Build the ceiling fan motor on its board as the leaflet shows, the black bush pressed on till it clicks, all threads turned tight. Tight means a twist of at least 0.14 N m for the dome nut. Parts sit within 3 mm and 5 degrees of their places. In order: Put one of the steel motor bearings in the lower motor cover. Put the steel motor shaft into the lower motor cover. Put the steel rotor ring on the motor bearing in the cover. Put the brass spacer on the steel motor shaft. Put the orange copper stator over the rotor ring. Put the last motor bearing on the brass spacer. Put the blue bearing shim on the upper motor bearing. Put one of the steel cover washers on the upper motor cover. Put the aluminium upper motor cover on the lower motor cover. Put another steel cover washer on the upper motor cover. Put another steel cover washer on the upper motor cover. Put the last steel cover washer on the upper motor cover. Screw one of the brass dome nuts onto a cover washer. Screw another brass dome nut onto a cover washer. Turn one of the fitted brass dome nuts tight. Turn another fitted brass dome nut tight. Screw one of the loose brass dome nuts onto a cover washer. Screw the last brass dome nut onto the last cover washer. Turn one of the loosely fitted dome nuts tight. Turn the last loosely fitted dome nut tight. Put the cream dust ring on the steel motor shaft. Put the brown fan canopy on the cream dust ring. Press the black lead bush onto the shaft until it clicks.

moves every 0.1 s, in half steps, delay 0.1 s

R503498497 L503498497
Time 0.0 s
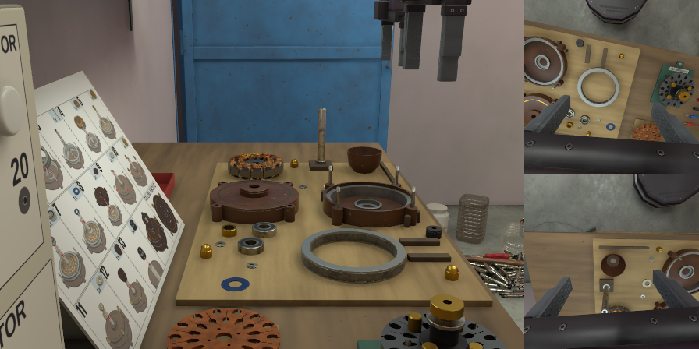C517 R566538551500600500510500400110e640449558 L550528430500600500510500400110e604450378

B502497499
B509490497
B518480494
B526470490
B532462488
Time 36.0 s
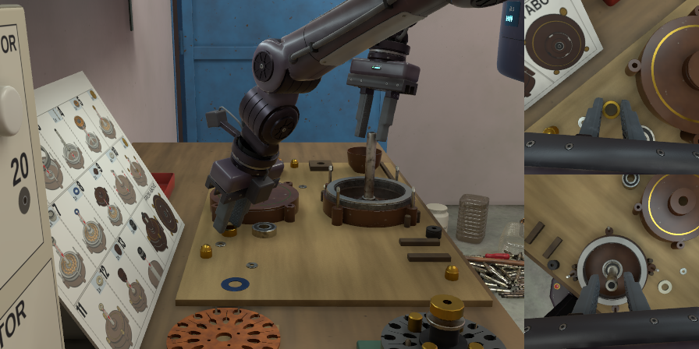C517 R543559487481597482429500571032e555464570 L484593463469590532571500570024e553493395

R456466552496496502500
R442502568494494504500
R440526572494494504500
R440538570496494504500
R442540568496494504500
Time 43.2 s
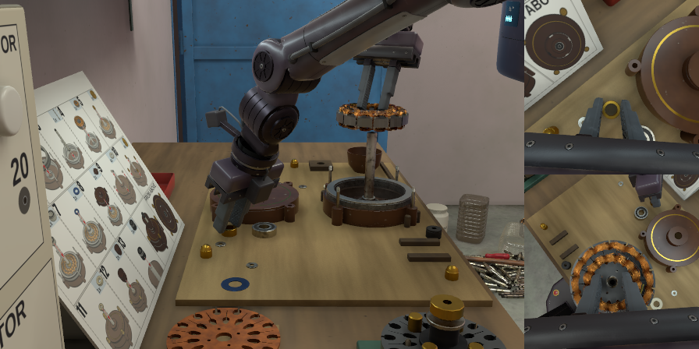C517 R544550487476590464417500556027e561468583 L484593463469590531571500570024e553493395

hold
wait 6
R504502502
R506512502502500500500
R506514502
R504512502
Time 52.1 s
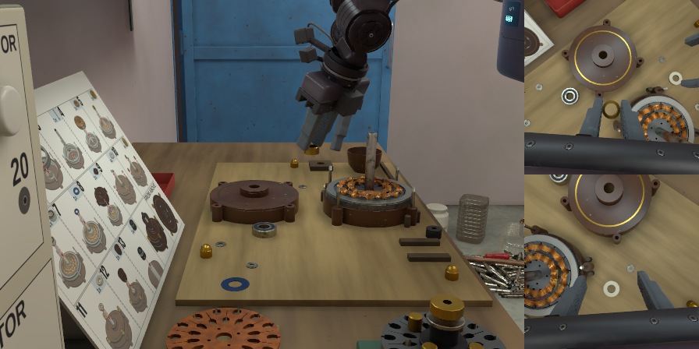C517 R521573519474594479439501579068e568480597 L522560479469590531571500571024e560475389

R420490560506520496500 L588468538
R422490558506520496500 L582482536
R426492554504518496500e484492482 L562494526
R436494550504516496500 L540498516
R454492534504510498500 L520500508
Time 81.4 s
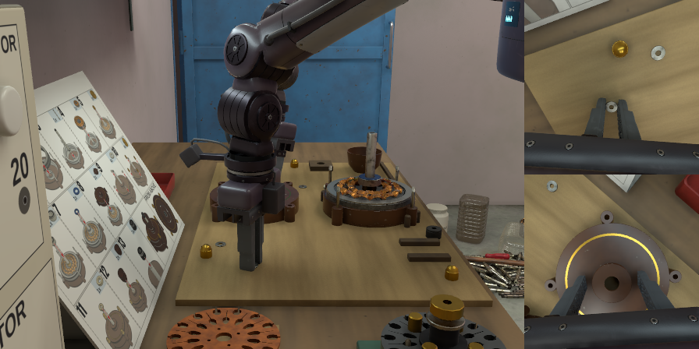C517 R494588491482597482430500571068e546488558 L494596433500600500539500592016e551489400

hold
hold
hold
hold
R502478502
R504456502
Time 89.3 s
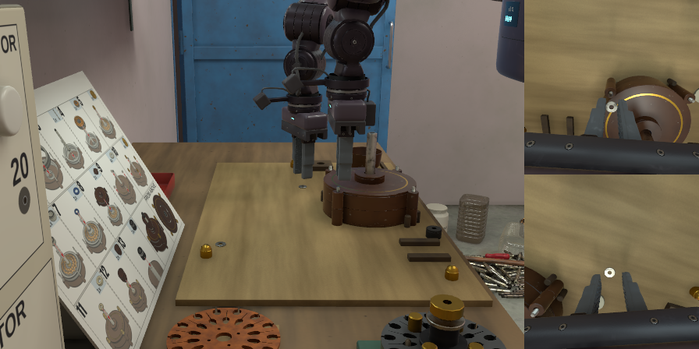C517 R518590522500600500462500592028e553485577 L531575473500600500501500600016e549478407

hold
hold
hold
R502498498 L502500496
R502498496
hold
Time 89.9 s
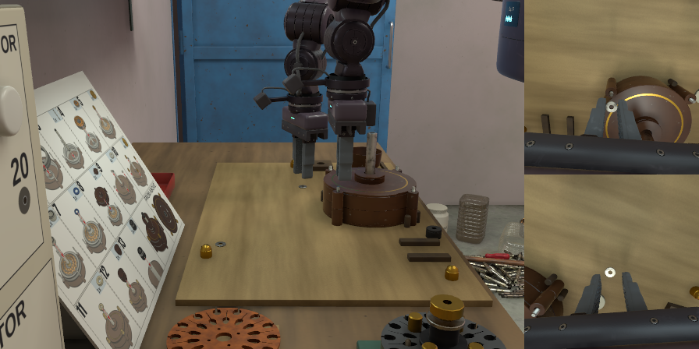C517 R518590522499600500462500592028e553485577 L531576472500600500501500600016e550478407

hold
hold
R502514498 L494504498
R502528498500502500500 L486510498
R502528498 L490514500
R500520498500500500481 L496514500
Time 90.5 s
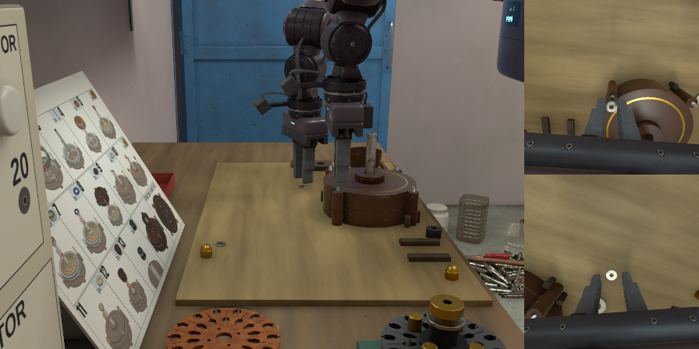C517 R518594521500600500463500593028e552488576 L529577472501600499501501600016e549479408

R502510500 L500512500
R504502500 L502510498
L502508498
L500508498
hold
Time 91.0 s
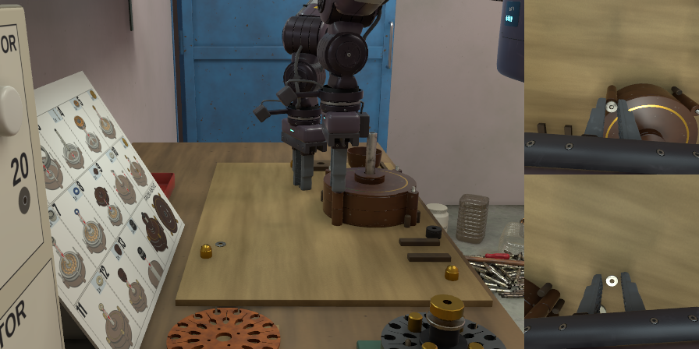C517 R518596521500600500463500593017e552488576 L529580472500600500501500600016e549481408

L502502500
hold
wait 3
L502498500500500500510
L502498500500500500509
hold
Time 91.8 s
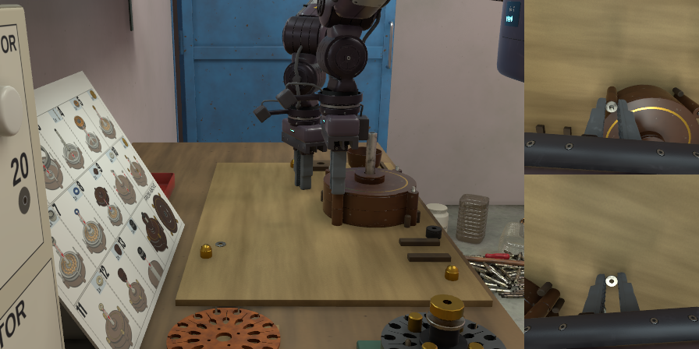C517 R518596521500600500462500593015e552488576 L529581472500600500501500600016e548481408

hold
hold
hold
R502490500 L502488498
R502472498 L500470498
R516454492500504500500 L484470490500504500504
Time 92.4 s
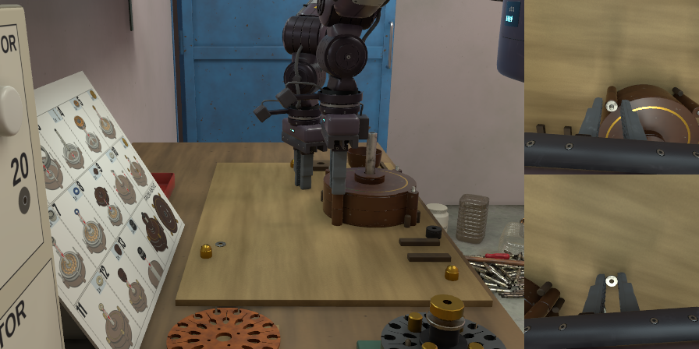C517 R518595521500600500462500593015e552487576 L529579472501600500501500600025e549480408

R538442484500510500500 L456488478500512500500
R556438480500516500500 L434508468500518500500
R566440474500518498500e508472506 L422520464500520500500
R572448470500520498500e504476498 L420526462500520500500
R580460466500522500500e500482492 L420526462500520502500
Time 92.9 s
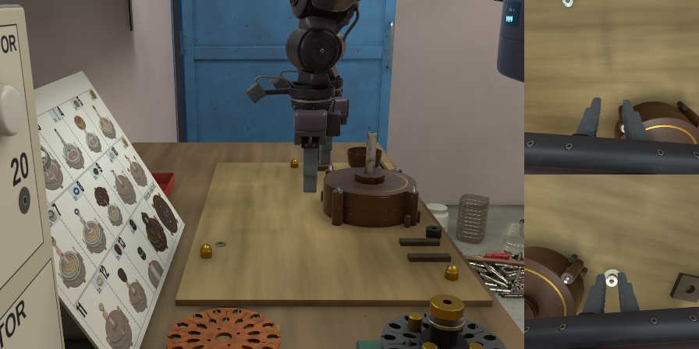C517 R531579516500600500474500597015e555480580 L513580465501600499515501599029e548480409

R586474466500522500500e496476480 L420526462500518502500
R590488466500520498500e492476472 L422524462502518502500
R586498466500518498500e486496470 L426524462502520502500
R580504468500518498500 L428522466500518502500
R566506474500516500500 L442518474500514502500
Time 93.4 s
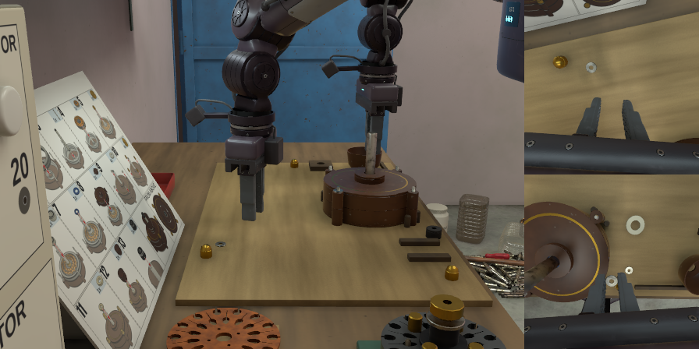C517 R554575506500600500494500600015e552477573 L490587455500600500533500594029e546485417

R548504482500510500500 L460512482500510502500e494532534
R530502488500506500500 L480506490500506502500
hold
L502498498
hold
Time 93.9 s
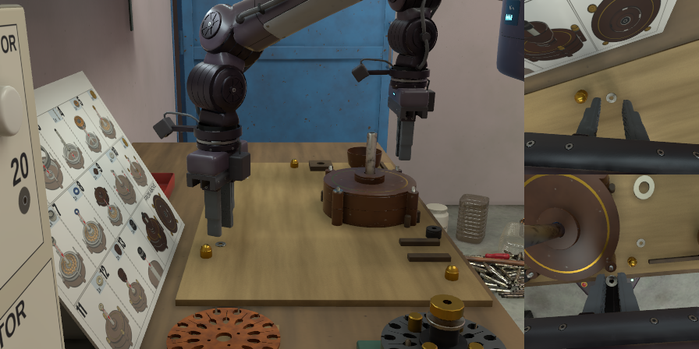C517 R563576503500600500501500600015e550478569 L482590451500600500539500592029e545489421

L502498500
hold
hold
L506498500
hold
L504498500
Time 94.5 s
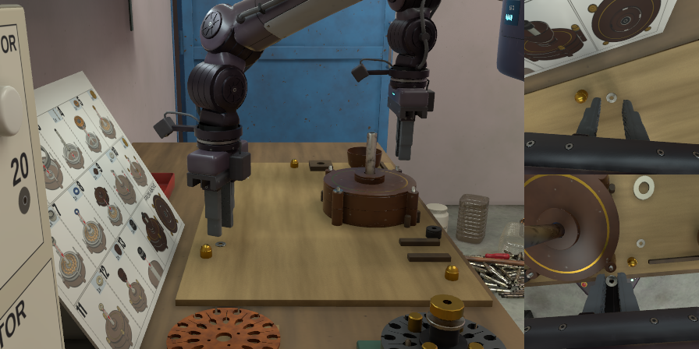C517 R562576503500600500501500600015e550478569 L482590451500600500539500592029e545489421

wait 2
R494504500 L502514500
R488510500 L502528500
R490514500 L502528500
R494514500 L502520500500500500481
R500512498 L502510500
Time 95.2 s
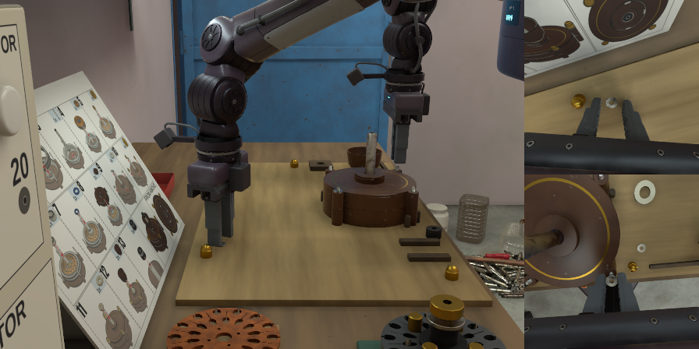C517 R560578503500600500501500600015e550480569 L482595451500600500539500592029e545493423

R502510498
R502508500
R502508500
R502506500
hold
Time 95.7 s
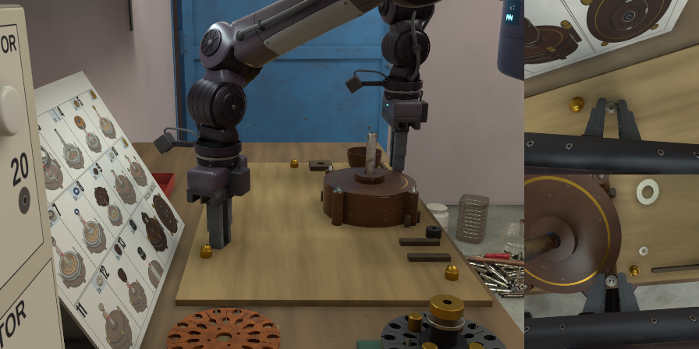C517 R560581503500600500501500600015e549482568 L482596451500600500539500592015e545493423

L504502500500500500494
hold
hold
hold
R502498500500500500510
R502498500500500500508
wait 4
R502488502 L504490500
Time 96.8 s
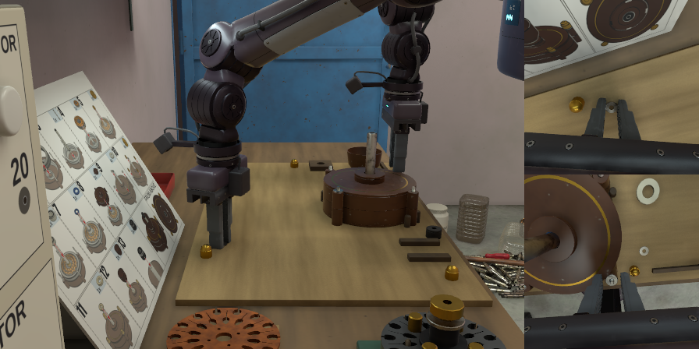C517 R560581503500600500501500600023e549481568 L482596451500600500539500592015e544493423

R500466504 L506468500
R494464522500492500504 L528454506500496500500
R486484554500480500500 L564454516500492500500
R484520564500474500500 L590460522500488500500
R486558552500472500500e516524538 L598464525500486498500
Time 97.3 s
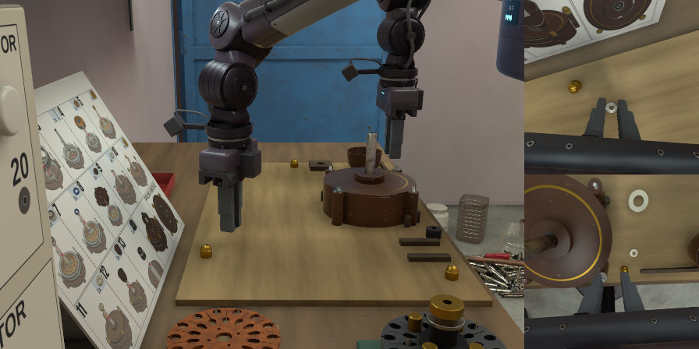C517 R558576509500600500494500600023e553478576 L488588453500600500536500593015e546487415

R490570534500476500500e504530516 L600468525500486498500
R492552522500484500500 L598470523500486498500
R496530512500492500500 L600470523500486498500
L602470523500486500500
R502500500500500502500 L600472523500486500500e510478490
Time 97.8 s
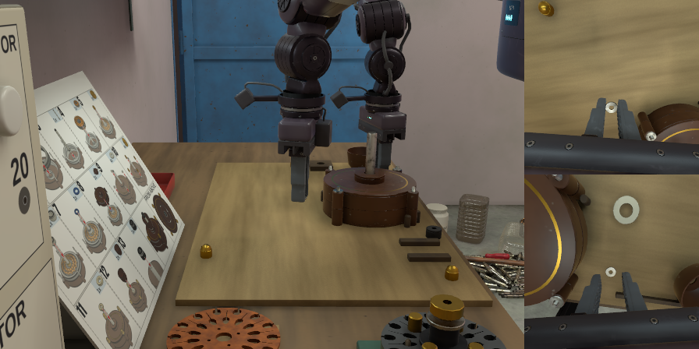C517 R555590518501600500475500597027e556484582 L515579460500600500523500597015e551481401

L602478525500486498500e506474500
L604486527500486498500
L602494527500486498500
L600500525500486498500e494486524
L598506523500488498500e492478534
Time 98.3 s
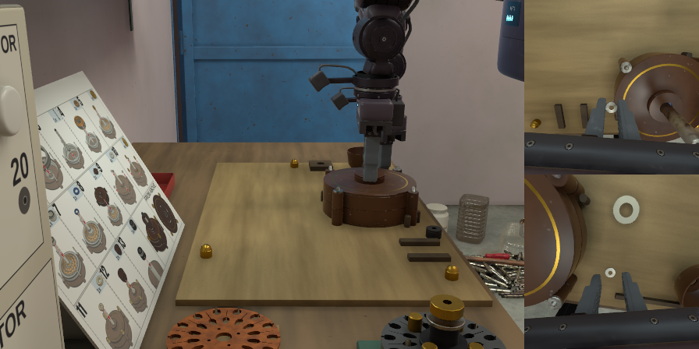C517 R555590518500600500475500597027e556484582 L544574467500600500510500600015e553478400

L582506520500490500500e490496530
L558504514500492500500
L534502508
L514502502500498498500
hold
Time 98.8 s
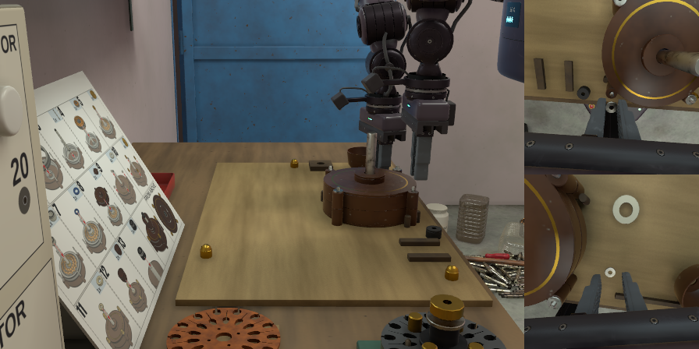C517 R555590518500600500475500597027e556485582 L563575472500600500501500600015e550476407

hold
hold
R504514498 L494504498
R502528496 L486510498
R502528496 L486514498
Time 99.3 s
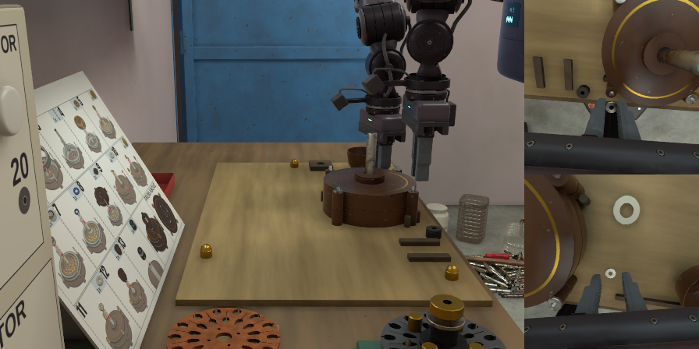C517 R555591518500600500475500597027e556485582 L562576472501600500501500600015e550476407

R502522498500498500482 L492514500
R502512500 L500512500
L504510500
L502508500
L500508500
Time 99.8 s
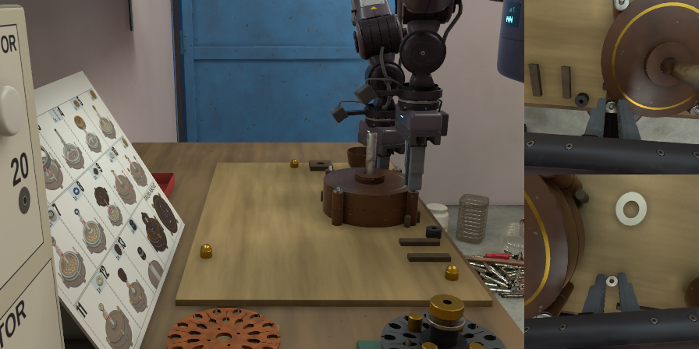C517 R555596518500600500474500597016e554488581 L560580472501600500501500600015e549479407

hold
R502502500500502500493
hold
R502502500500500500500
L502500500500500500510
